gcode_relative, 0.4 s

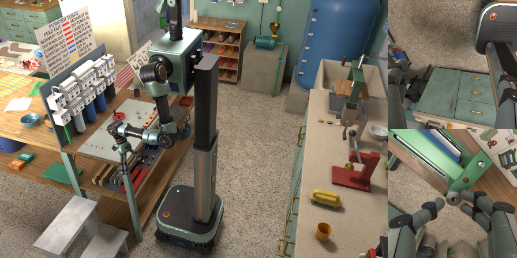R 398 -717 236, 0 0 -100, 73 -69 0, 23, tips 0 -20 145, 12 20 147, -12 20 147. L 224 311 77, -36 17 -92, -5 -99 -16, 126, tips 0 75 145, 12 -74 147, -12 -74 147. Base. Camera -515 1336 1293, 26 -74 -62, -94 -33 -1

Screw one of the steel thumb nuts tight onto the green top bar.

T1 G91 G1 X-0.9 Y-2.2 Z0.9 A0.0 B0.0 C49.3 S15.4
T1 M100 (thumb) 0.0 6.3 -1.2
T1 M100 (index) 0.0 -5.1 -1.2
T1 M100 (middle) 0.0 -6.7 -1.2
